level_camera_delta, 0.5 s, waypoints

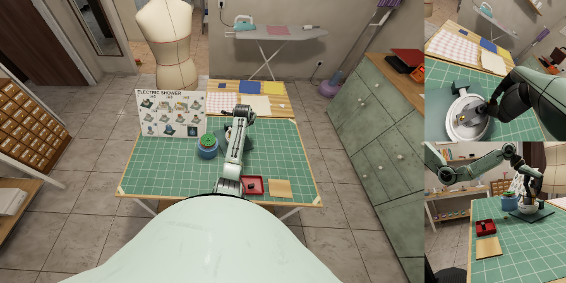R 178 746 637, 0 100 1, 53 0 85, 8, tips 20 37 148, 22 73 151, 8 54 76, -13 52 68. Camera 1750, 0 81 58, 100 0 0

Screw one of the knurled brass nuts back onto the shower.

R499501500498482500503t500497500i500501500m500500500r500500500
